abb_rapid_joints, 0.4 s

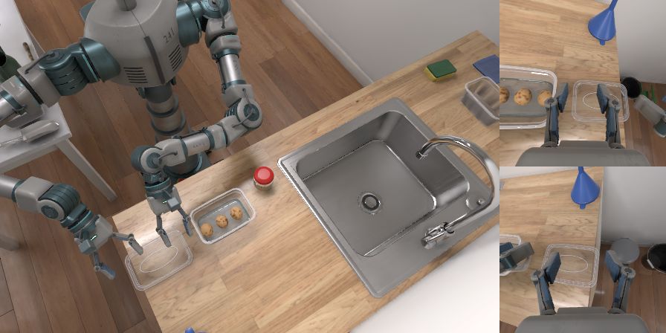R joints 102 77 -104 121 -119 44 52, 542 -317 114, 71 22 -67, 16 -97 -16, 77. L joints 70 -9 -69 86 20 -96 -101, 548 -174 113, 71 -12 -70, 0 -99 16, 50. Torso joints 363. Base. Camera 852 -152 991, -39 25 -89, 52 85 1
T_ROB_R: MoveAbsJ [101.5,76.6,-103.6,120.9,-119.3,43.9,52.0], vmax, fine, tool0;
T_ROB_R: g_MoveTo 76.5;
T_ROB_L: MoveAbsJ [70.0,-8.8,-68.8,86.4,20.1,-95.7,-101.3], vmax, fine, tool0;
T_ROB_L: g_MoveTo 50.3;
Set_torso [362.9];
Set_base [0.0,0.0,0.0];

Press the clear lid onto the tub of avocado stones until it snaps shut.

T_ROB_R: MoveAbsJ [97.5,77.3,-104.6,120.5,-123.5,40.5,53.3], vmax, fine, tool0;
T_ROB_R: g_MoveTo 45.9;
T_ROB_L: MoveAbsJ [67.4,-9.3,-71.5,84.8,17.9,-93.0,-99.6], vmax, fine, tool0;
Set_base [0.0,-0.1,0.0];
